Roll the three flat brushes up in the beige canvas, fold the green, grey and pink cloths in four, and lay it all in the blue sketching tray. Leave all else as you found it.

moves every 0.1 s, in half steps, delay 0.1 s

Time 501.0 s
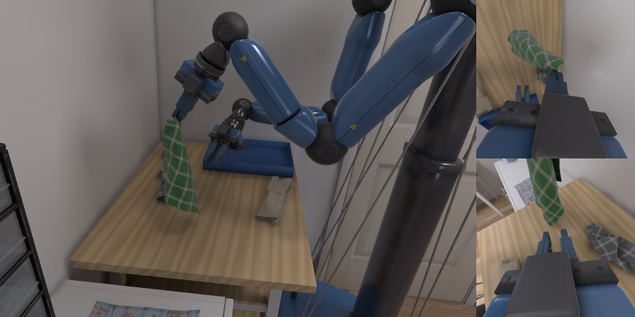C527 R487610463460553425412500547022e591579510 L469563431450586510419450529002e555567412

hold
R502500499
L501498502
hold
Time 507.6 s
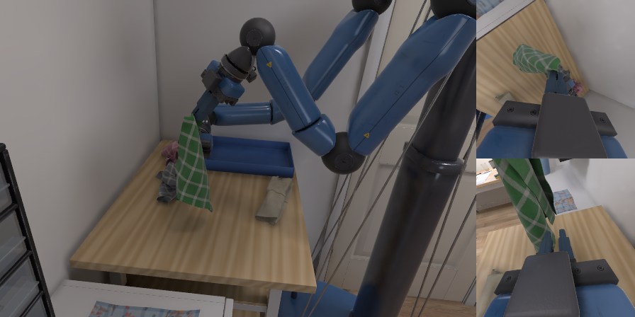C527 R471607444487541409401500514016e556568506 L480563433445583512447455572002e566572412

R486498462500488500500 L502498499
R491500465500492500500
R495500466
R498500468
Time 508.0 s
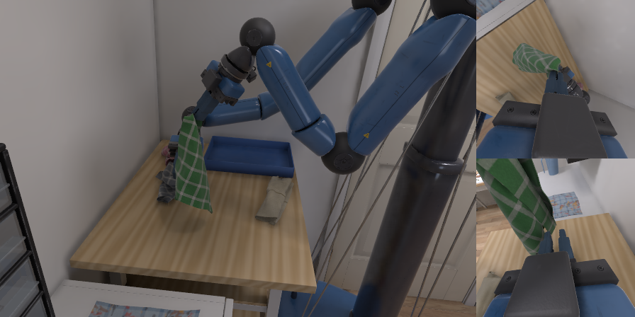C527 R468607436496540409400500505016e546561502 L480563433445583512447455572002e566572412

R497498466
R497500466
R498500468
R499500471
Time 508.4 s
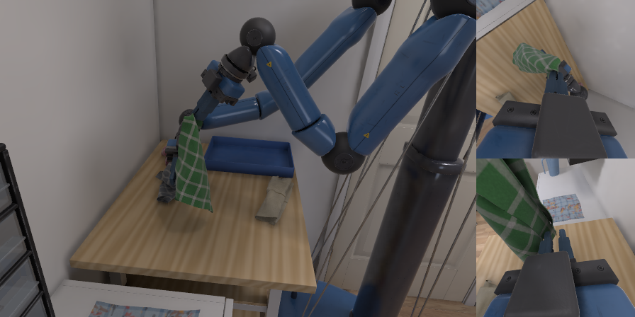C527 R467607428496540409400500505016e544558498 L480563433445583512447455572002e566572412

R499500480
R501500487
R500498494
hold
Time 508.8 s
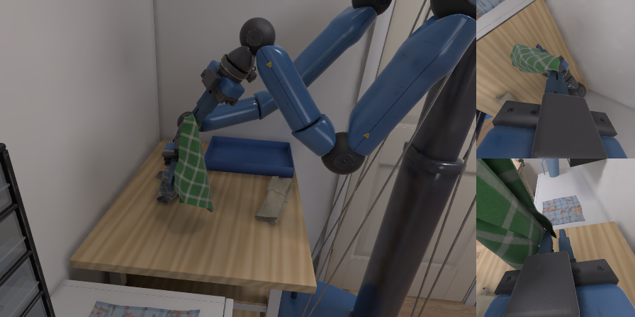C527 R467608423496540409400500505016e543557496 L480563433445583512447455572002e566572412

hold
hold
hold
hold
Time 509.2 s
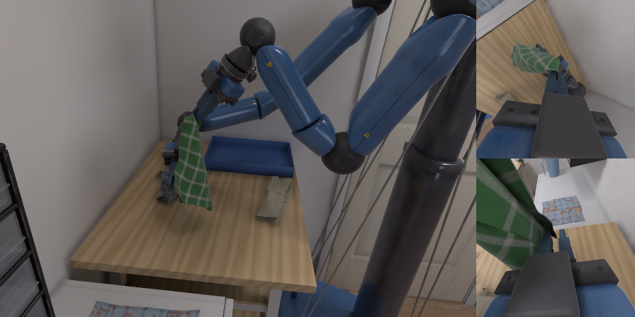C527 R467607423496540409400500505016e542557496 L480563433445583512447455572002e566572412

hold
hold
hold
hold
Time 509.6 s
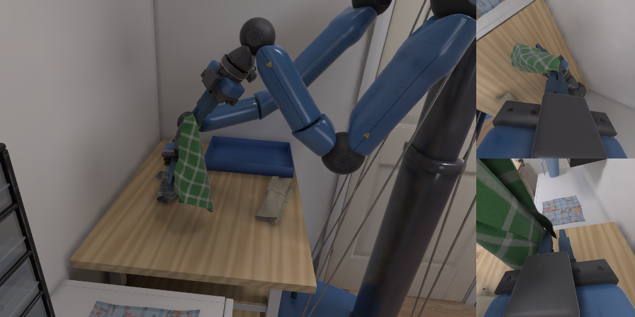C527 R467607423496540409400500505016e542557496 L480563433445583512447455572002e566572412

hold
hold
hold
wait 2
R503500503500500500504
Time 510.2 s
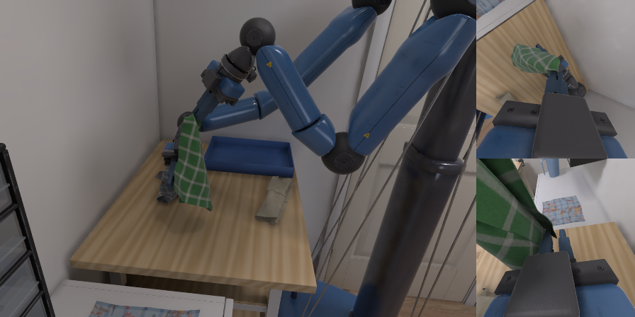C527 R467607423496540409400500505016e542557496 L480563433445583512447455572002e566572412

R504500507500500500508
R504498509
R506498507500500500511 L500500500498500501500
hold
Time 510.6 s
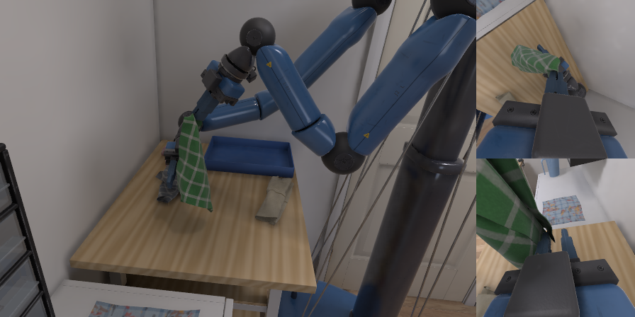C527 R468607424496540409400500505027e544558497 L480563433445583512447455572002e566572412

R504498499500500500504
R505498495
R504498493500498500503
R502498493
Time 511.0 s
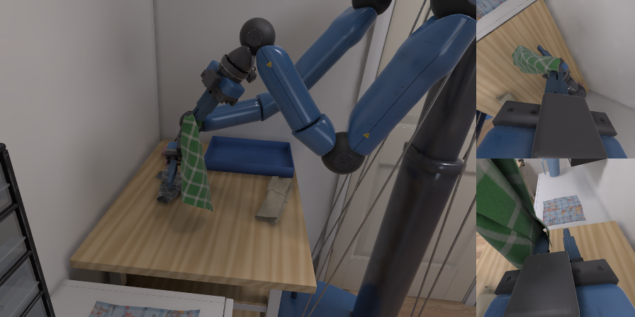C527 R469607424496541409400500505034e545559497 L480563433445583512447455572002e566572412

R501498496500500500500
hold
hold
hold
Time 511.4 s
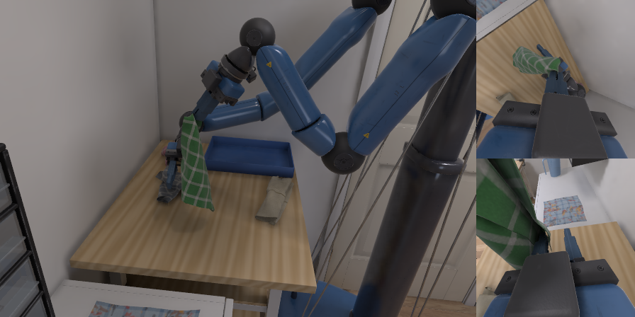C527 R469607423496541409400500504034e545559496 L480563433445583512447455572002e566572412

hold
hold
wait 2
R503502503500500500496
R503506505500500500492
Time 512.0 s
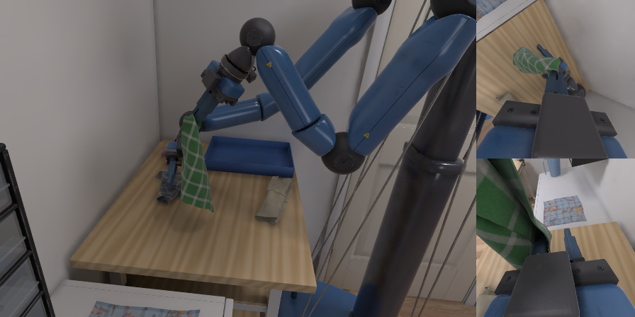C527 R469607423496541409400500504034e545559496 L480563433445583512447455572002e566572412

R504508507
R505508505500500500489
R507504502
R508500500500500500492
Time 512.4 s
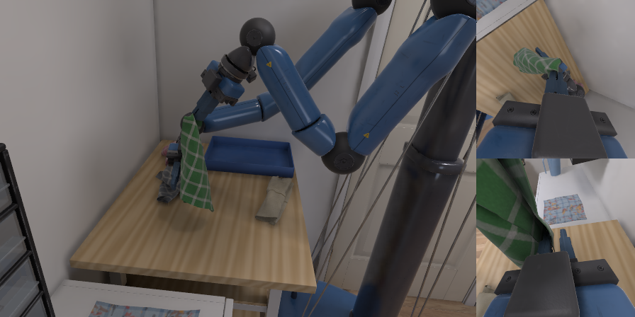C527 R470609425496541409400500504017e545559497 L480563433445583512447455572002e566572412

R510500499
R512500499500500500491
R508498500
R506500500
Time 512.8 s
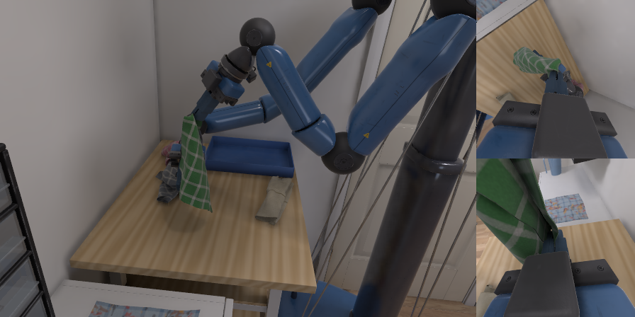C527 R472609424496541409400500504006e548561497 L480563433445583512447455572002e566572412

hold
hold
hold
hold
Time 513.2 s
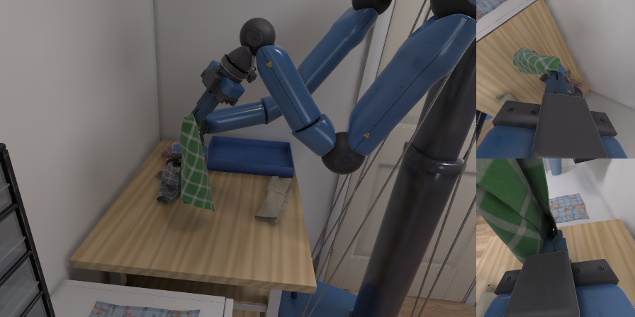C527 R472609425496541409400500504005e549562497 L480563433445583512447455572002e566572412

hold
hold
hold
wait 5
R501498502502502501500 L501498498498504501500
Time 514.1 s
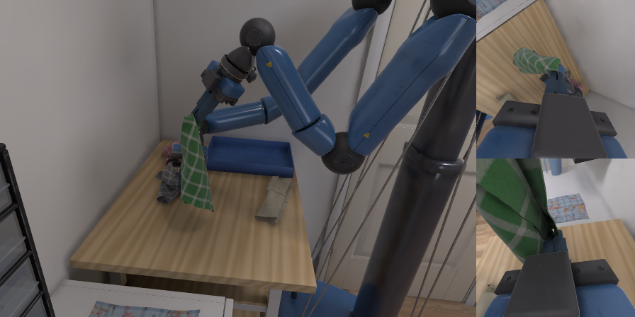C527 R472609425496541409400500504005e549562497 L480563433445583512447455572002e566572412

R501498504505502503500 L503500495494508502500
R503498505507502504500 L504500491490512503500
R504496507507504504500 L503500489488514503500
R504496509510504506500 L503500489488516503500
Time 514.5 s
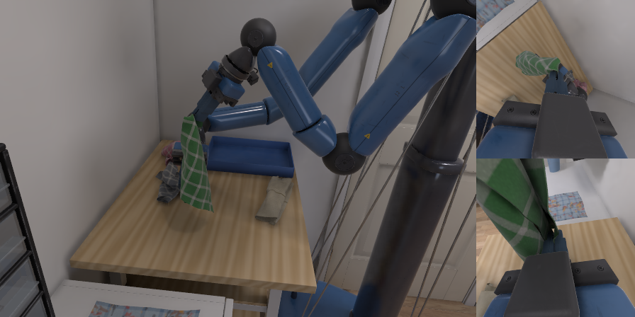C527 R473609426494544411400498506005e551563498 L480563432445583511453458578002e566572412

R504494509510504506500 L503500489486518504500
R504496509510504506500 L505500486485520504500
R505494511512504507500 L504502484483522505500
R507494511515504509500 L504502484483522505500
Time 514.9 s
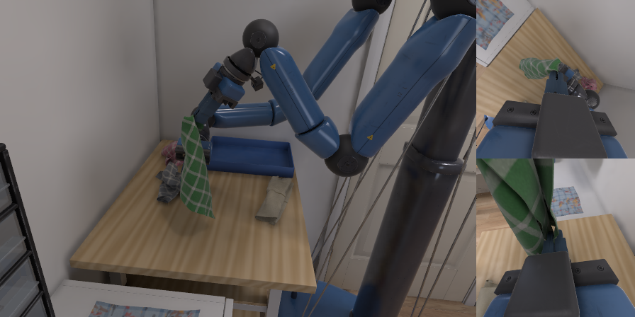C527 R473608428488551415401493509005e556567499 L481563429444582510466466588002e567573411

R507492511515506509500 L504502484481522505500
R505492513514506507500 L504502482481524505500
R505490513515506509500 L506502482481526505500
R505490513515506509500 L506502482479526506500
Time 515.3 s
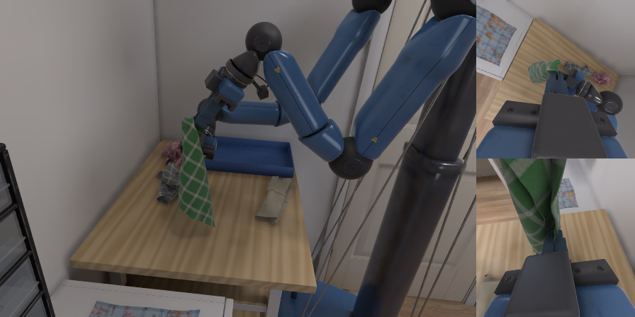C527 R475606431482559421402485512005e561570499 L482564425443582509484478596002e569573409

R508492514515506509500 L504502482479526506500
R508490514515506509500 L504502484479528506500
R507490513515506509500 L506504484479528506500
R507490513515506509500 L506504482479526506500
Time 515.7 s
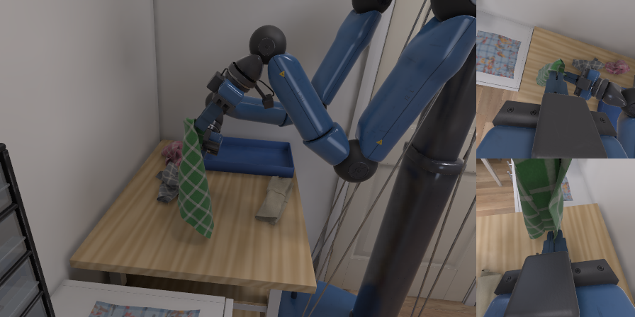C527 R476604434474566430404477515005e567572500 L483565421441581508505494600002e572574408

R507490513515506509500 L506502482479526506500
R507490513517506508500 L506502484481526505500
R509488510515506509500 L507504486481524505500
R509490510515506509500 L505504486481524505500
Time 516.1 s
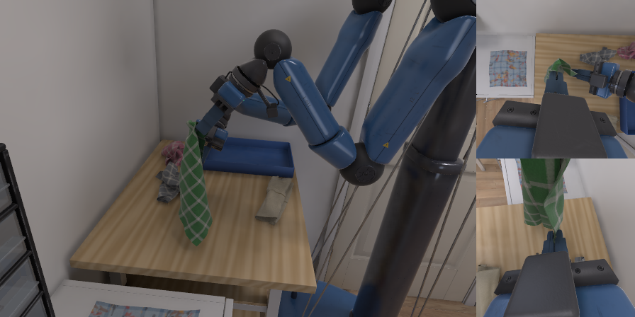C527 R478602436466572439406469516005e571573500 L484565418440579507525510596002e575576406

R509490512515504509500 L505504486481524505500
R509488510512504507500 L507504486480522503500
R509486510512506507500 L507506488480522503500
R511484510515506509500 L507508488480522503500
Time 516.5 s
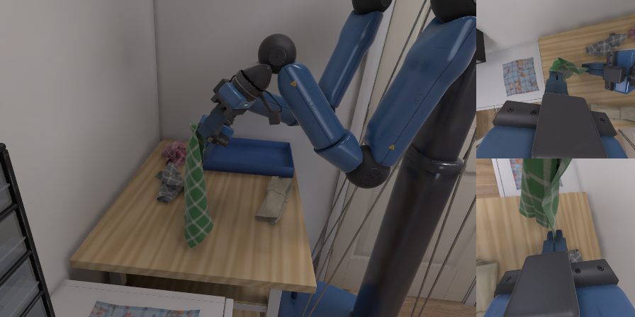C527 R480599439459575448409462516005e574575500 L485566415438579506541525588002e578576405

R513484511517504508500 L509508485478524504500
R513482511517504508500 L509510485476524502500
R513480511515506509500 L509512485476526502500
R515480510515506509500 L509514485476526504500
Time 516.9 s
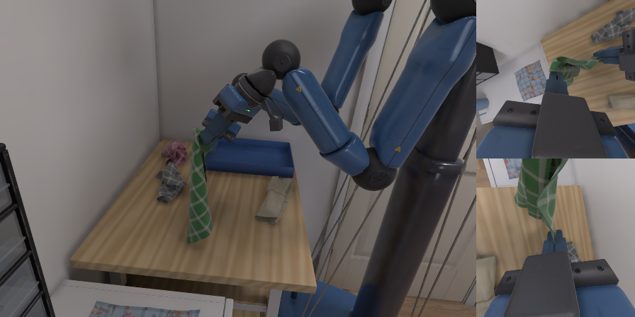C527 R482595441453578459412454514005e577575499 L487569412438578504555540573002e581577405

R517478510517506508500 L510514485474526505500
R518478512517504510500 L511514487474526505500
R518478512517504510500 L511514487476526504500
R517478510517506508500 L509514487476526502500
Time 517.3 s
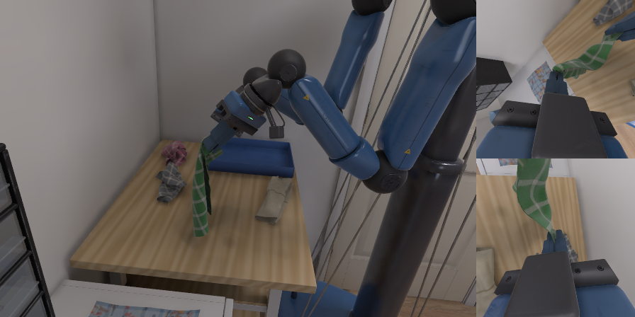C527 R486591444446578470416446511005e580576499 L489572408436577502566554552002e587578404

R517478510515506509500 L509516487476524502500
R515480509515504509500 L509516485478524504500
R515480509514504507500 L509514487478522504500
R515478509512504507500 L508512490480520503500
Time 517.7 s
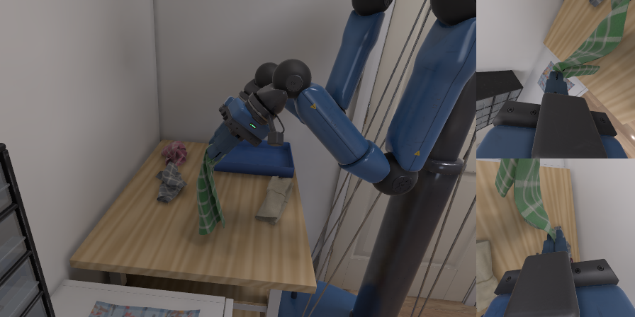C527 R489586446440578482420440508005e583577498 L491576405435576501573562529002e593579403

R515480509512504507500 L508512492482520503500
R512484507512504505500 L508512492484518502500
R512486505510504506500 L506510492486516502500
R509488504507504504500 L505508495488512501500
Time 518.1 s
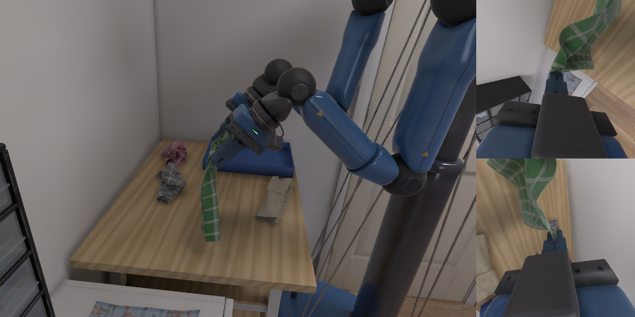C527 R492582448435576490424436505005e584577498 L493578403434575500574566509002e598579403

R507490504505502503500 L503506495490510503500
R505492503505500503500 L503504497494508502500
L504504499496504501500
R502498501 L502502499498502501500
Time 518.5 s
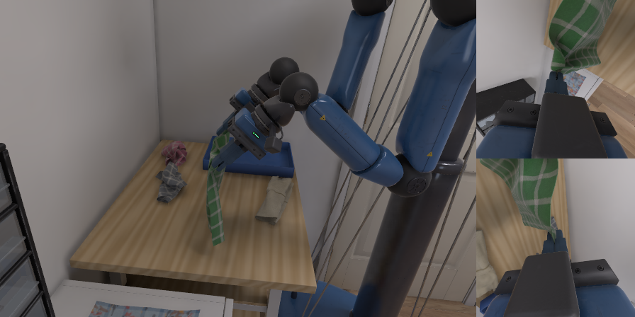C527 R494580448433574494425433503005e585577497 L494580402433574501574567500002e600579403

hold
R500500500
hold
hold
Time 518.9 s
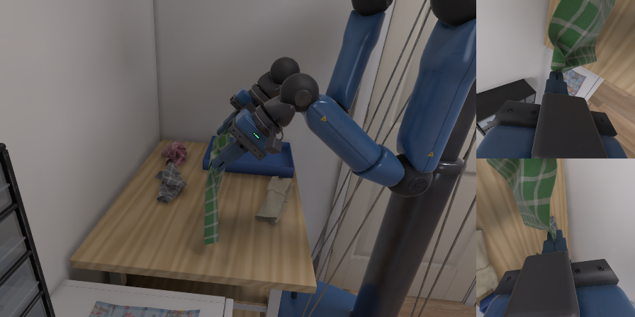C527 R494580449433574494425434503005e585577497 L494580402433574501574567499002e601579403

hold
L500498500
hold
hold
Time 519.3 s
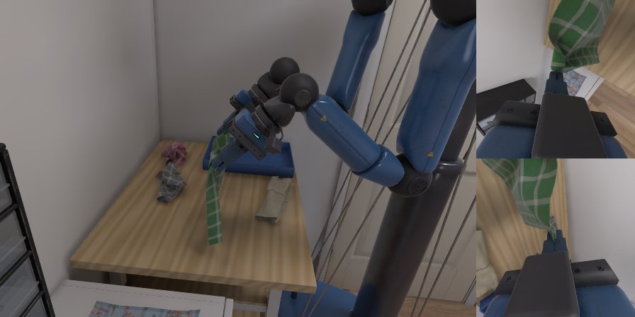C527 R494580449433574494425434503005e585577497 L494580402433574501574567499002e601579403

hold
hold
hold
hold
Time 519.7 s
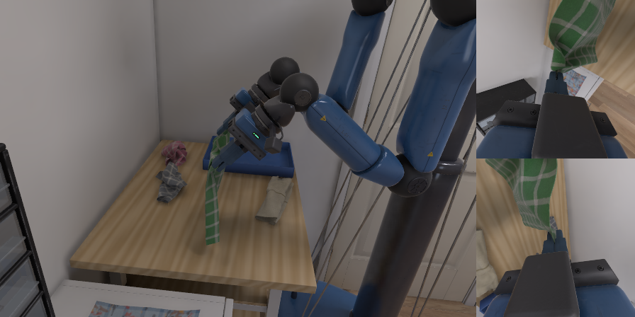C527 R494580449434574494425434503005e585577497 L494580402433574501574567499002e601579403

hold
hold
hold
hold
